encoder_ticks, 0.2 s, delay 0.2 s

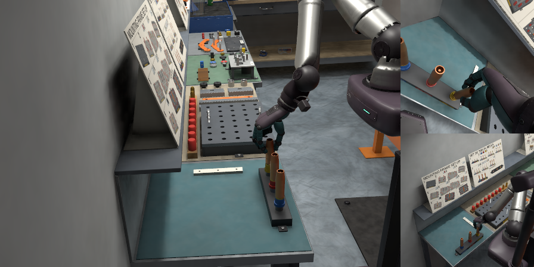R joints 62 60 48 139 29 -44 -67, 383 -49 125, -6 -2 -100, 100 -7 -6, 17, tips 15 29 124, 24 62 126, 6 62 125, -10 43 56, -22 42 51. Torso joints 877. Base. Camera 650 1075 753, -5 -89 -45, -100 8 -6
2748,2729,2591,3633,2378,1546,1282,17,15,29,124,24,62,126,6,62,125,-10,43,56,-22,42,51,877,0,0,2048

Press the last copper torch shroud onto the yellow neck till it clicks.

2743,2749,2580,3627,2363,1535,1285,2,19,60,112,21,45,120,5,47,118,-10,43,56,-21,41,51,876,0,0,2048
